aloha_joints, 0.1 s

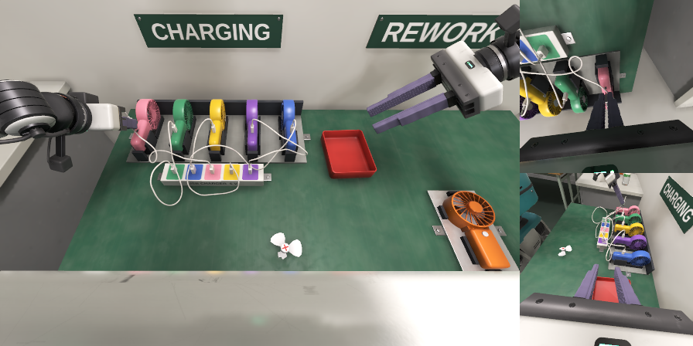R joints 67 65 -63 86 -54 79 106, 481 -244 198, 1 75 -66, 100 0 0, 38. L joints 79 72 -95 117 -135 53 -120, 546 334 114, 64 -1 -77, 1 100 0, 7. Torso joints 375. Base. Head 0 58. Camera 139 0 530, 53 0 -85, 0 -100 0
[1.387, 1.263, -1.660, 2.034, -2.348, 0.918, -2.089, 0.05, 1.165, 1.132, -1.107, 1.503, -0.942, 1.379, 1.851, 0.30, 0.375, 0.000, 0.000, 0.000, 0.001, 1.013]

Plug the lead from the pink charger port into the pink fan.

[1.380, 1.266, -1.662, 2.038, -2.356, 0.913, -2.082, 0.00, 1.165, 1.132, -1.107, 1.503, -0.942, 1.379, 1.851, 0.30, 0.375, 0.000, 0.000, 0.000, 0.003, 1.012]
